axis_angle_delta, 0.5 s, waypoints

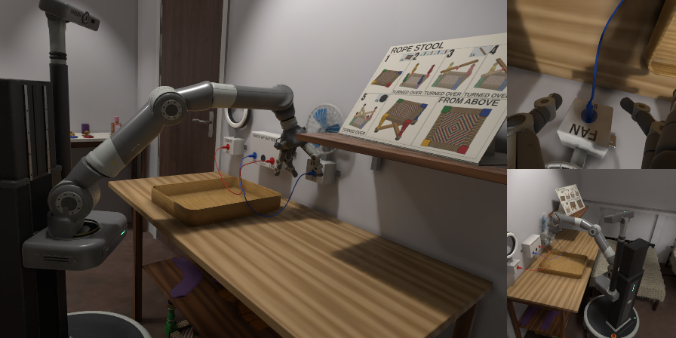R 783 247 174, 42 2 -91, -60 76 -26, 97, tips 0 -61 177, 30 124 158, 0 59 178, -30 121 160. Base. Camera 568 -978 439, 2 98 -22, 100 0 8

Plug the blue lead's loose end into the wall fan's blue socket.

position: -6.2 -4.1 5.2; rotation: 0.80 0.60 0.05 13.8; gripper: 9.6; thumb: 0.0 0.1 -0.1; index: 0.0 0.1 -0.1; middle: 0.0 0.0 0.0; ring: 0.0 0.4 -0.4
base: 0.0 0.0 0.0
